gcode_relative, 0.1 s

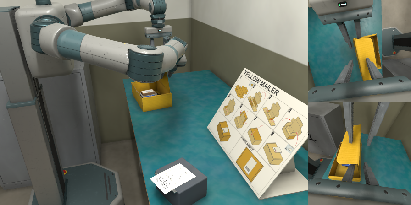R 567 -84 167, 0 71 -71, 100 0 0, 32. L 555 -18 230, 0 0 -100, -100 0 0, 51. Base. Camera 232 -1268 612, 20 88 -44, 97 -24 -5

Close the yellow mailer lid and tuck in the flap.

T1 G91 G1 X-0.6 Y-11.3 Z8.4 A0.0 B0.0 C0.0 S38.3
T2 G91 G1 X0.0 Y0.0 Z0.0 A0.0 B0.0 C0.0 S50.9
